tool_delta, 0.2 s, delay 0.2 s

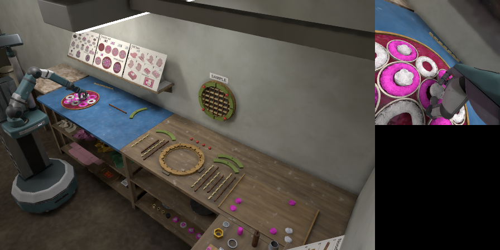R -1039 1372 2327, 0 100 0, 53 0 85, 20, tips 17 22 106, 17 70 107, 6 45 62. Base. Camera 1393, -1 59 81, 100 1 0

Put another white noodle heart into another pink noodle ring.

R500501506500500500485t500505499i501495499m500500500 B500500500
